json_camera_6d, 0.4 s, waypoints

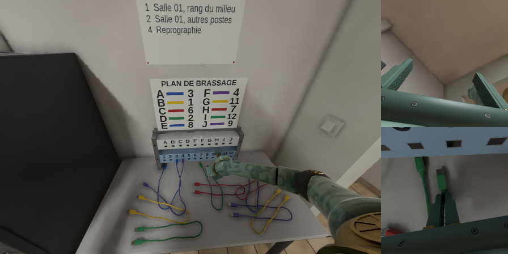R 123 271 757, -16 46 87, 96 -15 25, 5. L -390 182 21, 13 -87 -47, 78 39 -50, 110. Base. Head -25 32. Camera 1467, 0 -85 -53
{"right": {"position": [0.123, 0.271, 0.757], "rotation": [-0.246, -0.875, 0.417, 0.956, -0.149, 0.251], "gripper": 0.005}, "left": {"position": [-0.390, 0.182, 0.021], "rotation": [-0.618, 0.303, -0.725, 0.775, 0.386, -0.500], "gripper": 0.110}, "base": [0.000, 0.000, 0.000], "head": [-0.437, 0.558]}

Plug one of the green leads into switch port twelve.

{"right": {"position": [0.124, 0.268, 0.752], "rotation": [-0.263, -0.863, 0.431, 0.951, -0.158, 0.265], "gripper": 0.024}, "left": {"position": [-0.390, 0.182, 0.022], "rotation": [-0.618, 0.303, -0.725, 0.775, 0.386, -0.500], "gripper": 0.110}, "base": [0.000, 0.000, 0.000], "head": [-0.436, 0.558]}
